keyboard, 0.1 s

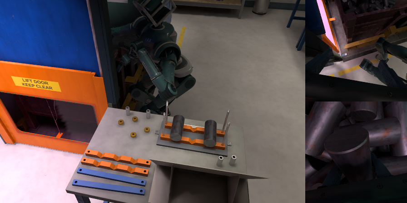R -630 1275 1681, -26 96 -5, -1 5 100, 61. L -171 820 1236, -39 85 35, 66 0 75, 110. Base. Camera 1725, 0 67 74, 100 1 0

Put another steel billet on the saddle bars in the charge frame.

R> x10
